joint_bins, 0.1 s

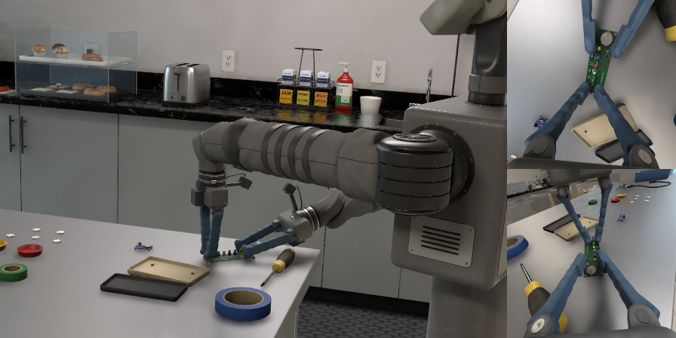R joints 51 54 -78 95 -35 19 -95, 596 -124 25, 47 82 -32, 87 -50 0, 24. L joints 88 -8 -110 39 132 -91 -48, 646 -52 25, 0 0 -100, -86 51 0, 10. Camera -397 1285 615, 56 -80 -22, -81 -58 5

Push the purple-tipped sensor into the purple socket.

128 128 128 128 128 128 128 49 128 128 128 128 128 128 128 12
